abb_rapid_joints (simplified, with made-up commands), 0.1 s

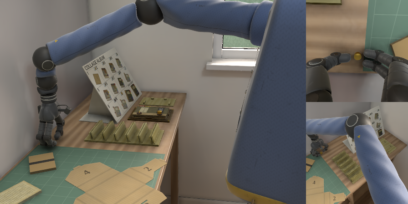R joints 97 6 -124 62 -63 21 39, 958 -12 9, 1 0 -100, -33 94 -1, 31, tips 0 -27 158, 15 26 160, -15 26 160. Torso joints 671. Base. Camera -86 861 654, 51 -79 -35, -85 -53 -2
MoveAbsJ [97.4,5.9,-124.0,61.5,-62.9,20.8,39.4], v10, fine, tool0;
g_MoveTo 30.7;
Set_thumb [0.0,-27.3,158.1];
Set_index [15.2,25.9,159.6];
Set_middle [-15.2,26.0,159.5];
Set_torso [671.2];
Set_base [0.0,0.0,0.0];

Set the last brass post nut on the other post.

MoveAbsJ [97.4,5.9,-124.0,61.4,-63.0,21.0,39.2], v10, fine, tool0;
g_MoveTo 23.3;
Set_thumb [0.0,-23.8,158.5];
Set_index [15.2,21.6,160.2];
Set_middle [-15.2,21.9,160.1];
